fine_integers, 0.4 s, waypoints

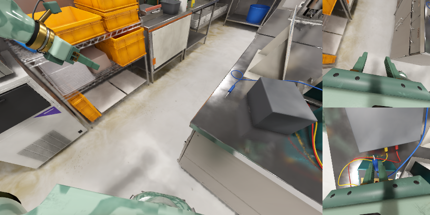R 496 -492 165, 0 2 -100, 99 -11 0, 13. L 513 325 197, 52 -30 -80, -50 -86 0, 50. Base. Camera 177 12 427, 61 10 -79, 16 -99 0
49560,-49199,16544,-23254,-20892,-299,1259,51250,32544,19659,27372,-7360,9085,4974,0,0,0

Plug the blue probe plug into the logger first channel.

49212,-49982,13629,-23524,-20585,-296,0,51298,32601,19615,27377,-7356,9081,4974,-4,6,2
